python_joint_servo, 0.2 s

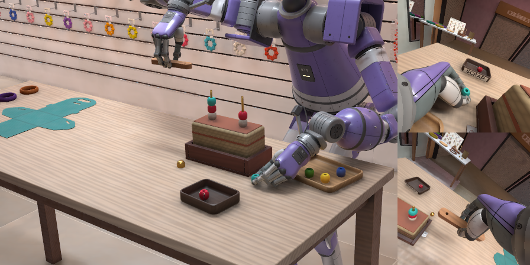R joints 148 46 -90 111 79 -85 66, 540 -131 254, 0 0 -100, 100 0 0, 17, tips 15 31 124, 23 63 125, 6 63 125, -10 43 56. L joints 48 39 -13 103 44 -45 64, 614 204 14, 35 -72 -60, -90 -44 0, 8, tips 15 -30 124, 15 -62 125, 6 -44 66, -10 -41 57. Torso joints 326. Base. Camera 1856 1077 736, -71 -60 -36, -63 77 -5
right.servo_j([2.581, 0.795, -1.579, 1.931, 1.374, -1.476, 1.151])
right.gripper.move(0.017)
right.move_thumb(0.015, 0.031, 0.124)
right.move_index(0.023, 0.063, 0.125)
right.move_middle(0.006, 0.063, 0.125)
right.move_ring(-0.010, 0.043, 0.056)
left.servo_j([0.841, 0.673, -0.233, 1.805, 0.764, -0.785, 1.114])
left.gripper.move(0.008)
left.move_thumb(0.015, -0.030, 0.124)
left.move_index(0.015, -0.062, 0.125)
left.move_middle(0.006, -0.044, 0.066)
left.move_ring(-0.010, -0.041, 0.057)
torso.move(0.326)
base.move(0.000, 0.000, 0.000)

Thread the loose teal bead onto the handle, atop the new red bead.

right.gripper.move(0.003)
right.move_thumb(0.017, 0.049, 0.118)
right.move_index(0.022, 0.054, 0.122)
right.move_middle(0.005, 0.055, 0.121)
left.servo_j([0.860, 0.684, -0.223, 1.835, 0.768, -0.830, 1.137])
left.gripper.move(0.000)
left.move_thumb(0.016, -0.041, 0.121)
left.move_index(0.017, -0.052, 0.122)
left.move_middle(0.006, -0.044, 0.064)
